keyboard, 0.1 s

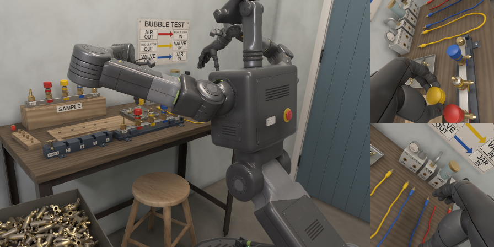R 125 245 1441, 0 100 0, -69 0 73, 96, tips 15 -12 123, 21 106 124, 4 106 125, -13 107 122, -28 104 102. L -164 347 1183, 0 100 -1, -31 -1 -95, 23, tips 14 -27 125, 25 -65 126, 6 -66 125, -10 -42 56, -22 -42 51. Base. Camera 479, 2 35 94, 100 -6 0

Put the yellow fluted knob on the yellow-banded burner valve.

L> d11 w4 q1 x15
